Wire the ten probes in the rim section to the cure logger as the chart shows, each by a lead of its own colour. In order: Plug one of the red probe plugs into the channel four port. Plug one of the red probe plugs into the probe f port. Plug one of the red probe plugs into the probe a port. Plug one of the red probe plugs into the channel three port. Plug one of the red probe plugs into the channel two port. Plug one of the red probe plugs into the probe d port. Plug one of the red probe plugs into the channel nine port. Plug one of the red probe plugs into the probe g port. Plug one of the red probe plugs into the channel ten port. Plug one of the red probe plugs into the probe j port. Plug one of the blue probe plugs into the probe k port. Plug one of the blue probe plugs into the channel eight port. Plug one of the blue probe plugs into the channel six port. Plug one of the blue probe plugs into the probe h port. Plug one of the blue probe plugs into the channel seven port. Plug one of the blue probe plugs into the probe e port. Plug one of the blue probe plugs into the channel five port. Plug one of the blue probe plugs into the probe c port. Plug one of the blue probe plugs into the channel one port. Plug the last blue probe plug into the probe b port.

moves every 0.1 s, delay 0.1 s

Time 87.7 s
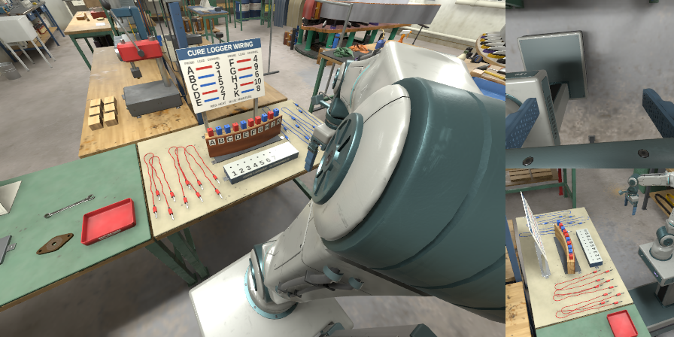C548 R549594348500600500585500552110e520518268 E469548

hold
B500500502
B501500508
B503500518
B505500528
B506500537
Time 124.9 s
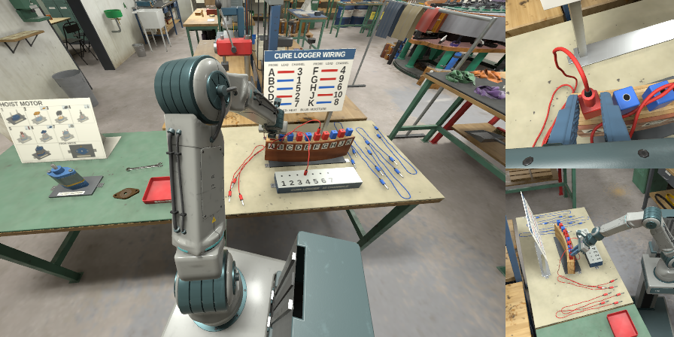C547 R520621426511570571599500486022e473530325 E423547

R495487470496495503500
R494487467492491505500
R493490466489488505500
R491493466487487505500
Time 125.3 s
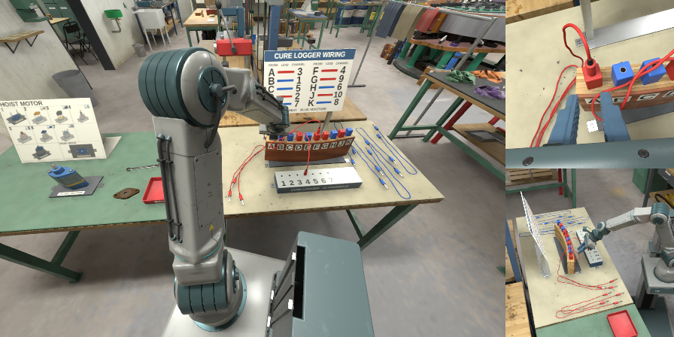C547 R517616413499577564600504497022e473525316 E423547

R490496466486487504500
R489499465485487503503
R487503464483488501500
R485507464482490499500
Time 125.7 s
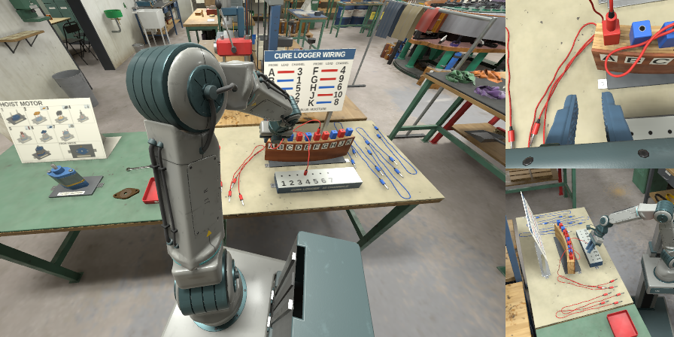C547 R513616398486588545599509513025e473523311 E423547

R483510465482491496500
R482513466482492495500
R483514466482493494500
R483514467481494494500
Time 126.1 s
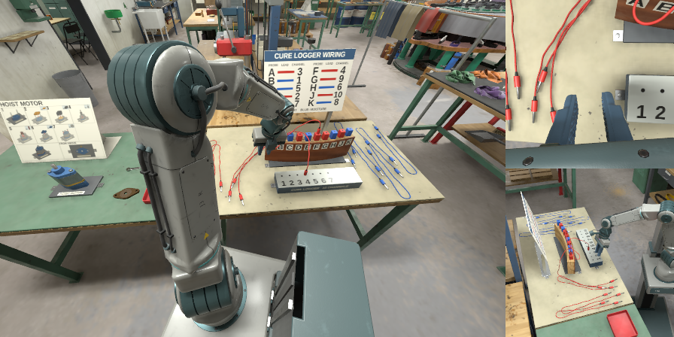C547 R506621384489597520597507522025e469522308 E423547

R483514467481495493500e484501502
R483514467481495493503
R482514468481495493500
R483514468481496493500
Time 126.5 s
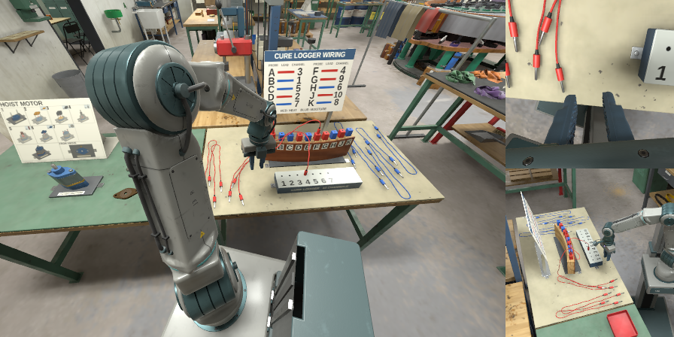C547 R499626370498600493596504527028e463522308 E423547

R483516470482497493500
R483518473482497493500
R483522479481498493500
R483526487481499493500
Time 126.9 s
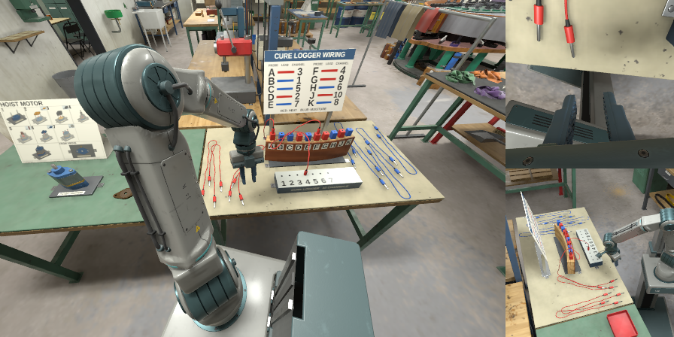C547 R492634359509594467595502531028e455526315 E423547

R485530497481499493500
R487532505482499493500
R490530512483500494500
R493527515484500495500
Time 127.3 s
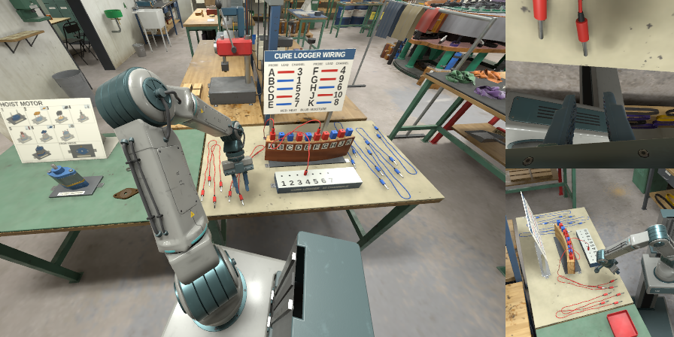C547 R486647360519580443595500531028e443542335 E423547

R495522514487500496500
R496518511492500498500
R498510506496500499500
hold
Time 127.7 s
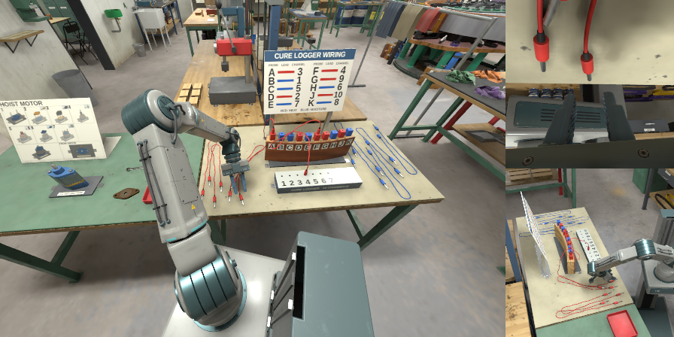C547 R484654365522571433595501531028e440555346 E423547

hold
hold
hold
R500507501
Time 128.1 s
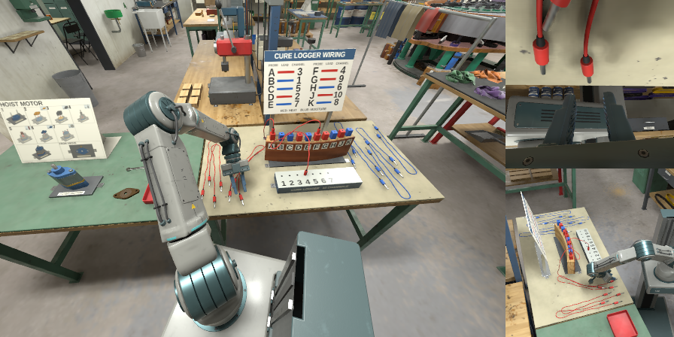C547 R484654365522571433595500531028e440555346 E423547

R500514501
R500518501501501500500
R500518500
R500515500
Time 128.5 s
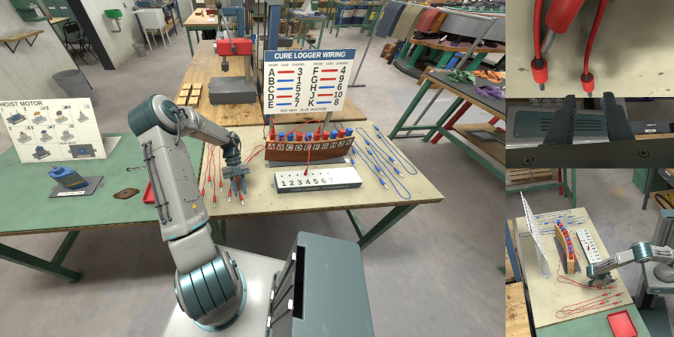C547 R484661365521571433595500530028e440559349 E423547

R499511500
R500506500
hold
hold
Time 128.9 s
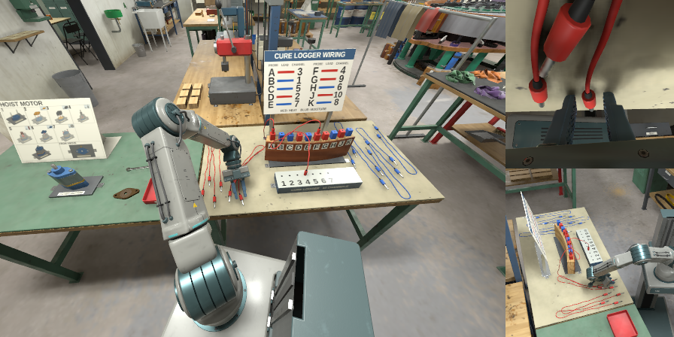C547 R484664365521571433595500530028e439561350 E423547

R500500500500500500472
hold
hold
hold
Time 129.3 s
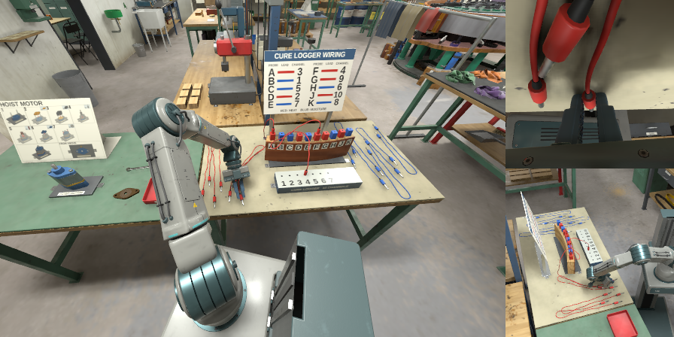C547 R484664365521571433595500530013e439561350 E423547

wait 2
R500489498501499500500
R501477497503499501500
R501471496509498504500e504466474
R502470495513497507500e509459466
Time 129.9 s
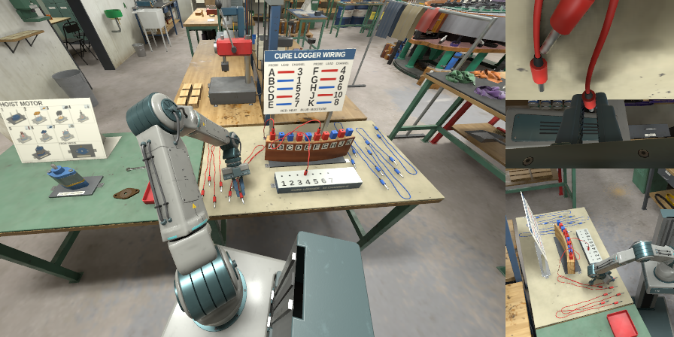C547 R485656364520576438595501532013e440553344 E423547

R501469495515497508500
R502469495516498509500
R503469496517498509500
R504468496516498510500
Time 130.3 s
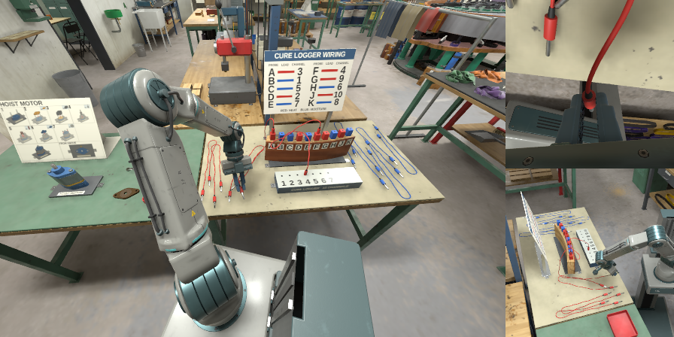C547 R486643362512590459593505536013e449534326 E423547

R508469497516499510500
R513471500516499510500
R519475503516500510500
R524479505516501510500
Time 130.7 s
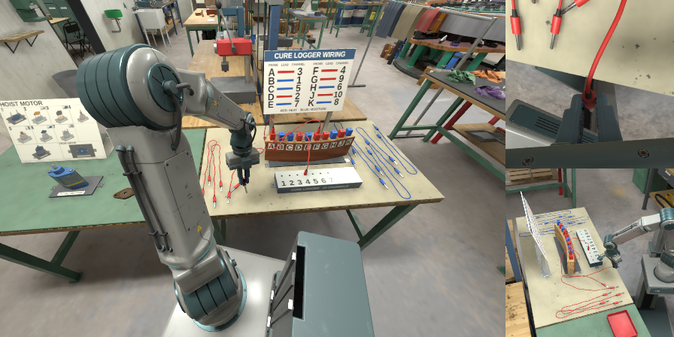C547 R491631362498598481591509539013e462522308 E423547

R529486507516501511500
R533491509516502511500
R535496511516503511500
R535499511515503510500
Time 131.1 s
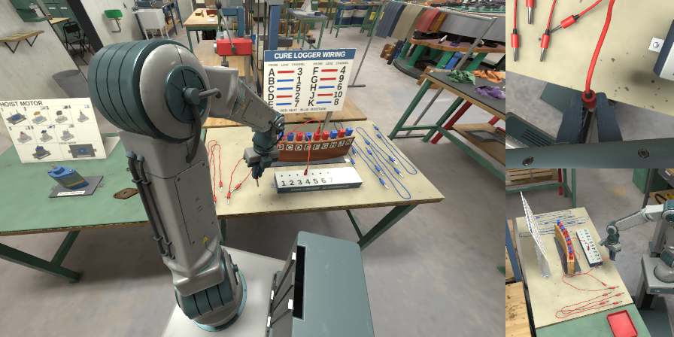C547 R504627365481598505591515540013e471521304 E423547

R536500512515504510500
R537500512516506510500
R538500512516507510500
R538500512515508510500
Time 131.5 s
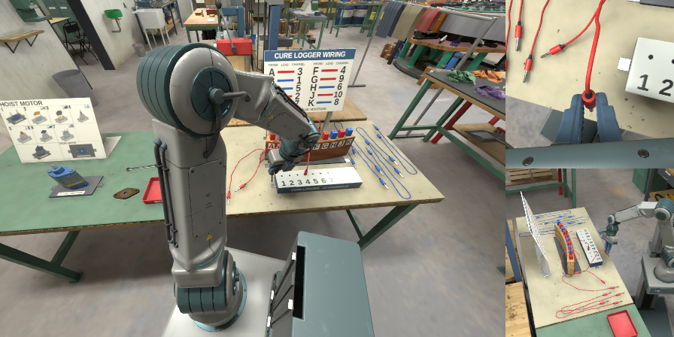C547 R519627370468591528591520537013e479524312 E423547

R538500513514509508500
R538501513514511506500
R536502512512514503500
R532504513510516499500
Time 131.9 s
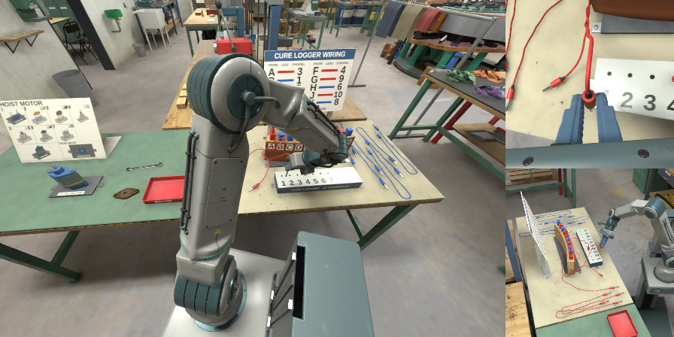C547 R535627376467580550594523526013e490528319 E423547

R527507514509517496500
R522509514507517494500
R517512515506517492500
R511515515506517491500
